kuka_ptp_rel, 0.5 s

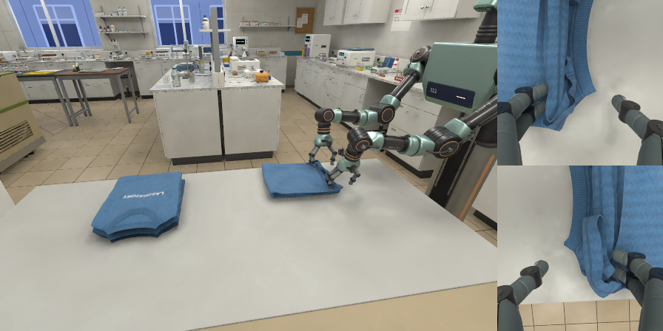R joints 35 -10 63 7 -97 7, 593 -91 833, 0 26 -97, 100 0 0, 80, tips 0 -49 146, 12 48 147, -12 48 146. L joints 35 -9 65 7 -98 6, 594 99 837, 0 -26 -97, -100 0 0, 80, tips 0 49 146, 12 -48 147, -12 -49 147. Torso joints 736. Base. Camera 1102 918 1412, -12 -87 -48, -99 14 -1

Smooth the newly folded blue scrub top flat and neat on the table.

R: PTP_REL {A1 -0.36, A2 -0.06, A3 0.54, A4 -0.09, A5 -0.18, A6 -0.01}
R: GRIP(80.2)
R: SET_middle({middle_x 0.0, middle_y -0.5, middle_z 1.0})
L: PTP_REL {A1 -0.37, A2 0.01, A3 0.52, A4 -0.02, A5 -0.16, A6 -0.04}
L: GRIP(80.5)
